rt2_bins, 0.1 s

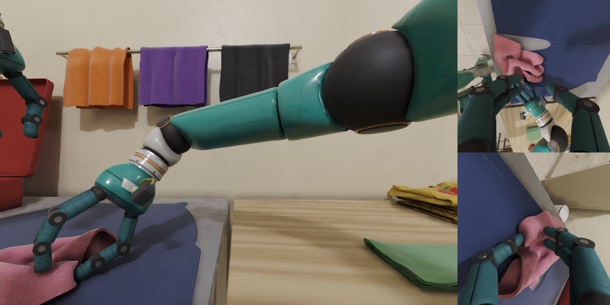R 419 247 816, -49 44 -75, -56 50 66, 31, tips 0 -25 146, 12 23 147, -12 24 147. L 441 363 994, 16 -16 -98, 99 3 15, 40, tips 0 29 145, 12 -28 147, -12 -28 146. Base. Head 6 0. Camera 182 9 960, 100 10 0, 10 -100 0

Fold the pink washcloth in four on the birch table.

0 128 128 128 128 128 128 212 128 127 130 128 128 129 128 127 129 128 128 128 128 128 128 174 128 128 128 128 128 128 128 128 128 128 128 128 128 128
